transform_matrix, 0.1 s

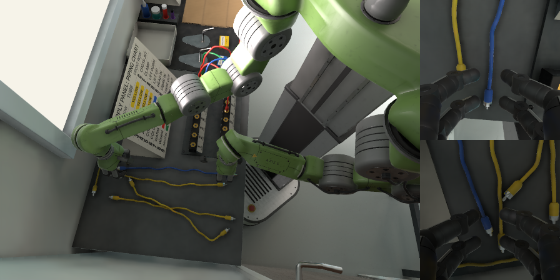R 580 -274 868, -3 5 -100, 79 61 0, 22, tips 18 -19 146, 18 19 147, -18 19 146, -18 -19 146. L 282 -45 853, 3 -1 -100, -62 -79 -1, 22, tips 18 19 147, 18 -19 146, -18 -19 146, -18 19 146. Base. Camera 500 122 1776, -25 -30 -92, -81 59 3
right matrix: -0.613 0.789 -0.032 0.580 0.788 0.614 0.048 -0.274 0.058 0.004 -0.998 0.868; gripper: 0.022; thumb: 0.018 -0.019 0.146; index: 0.018 0.019 0.147; middle: -0.018 0.019 0.146; ring: -0.018 -0.019 0.146
left matrix: 0.785 -0.619 0.029 0.282 -0.619 -0.785 -0.014 -0.045 0.032 -0.007 -0.999 0.853; gripper: 0.022; thumb: 0.018 0.019 0.147; index: 0.018 -0.019 0.146; middle: -0.018 -0.019 0.146; ring: -0.018 0.019 0.146
base: 0.000 0.000 0.000

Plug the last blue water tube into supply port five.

right matrix: -0.613 0.789 -0.031 0.580 0.788 0.614 0.048 -0.274 0.057 0.004 -0.998 0.868
left matrix: 0.784 -0.620 0.037 0.272 -0.619 -0.785 -0.023 -0.036 0.043 -0.005 -0.999 0.864; thumb: 0.018 0.020 0.147; index: 0.018 -0.020 0.146; middle: -0.018 -0.020 0.146
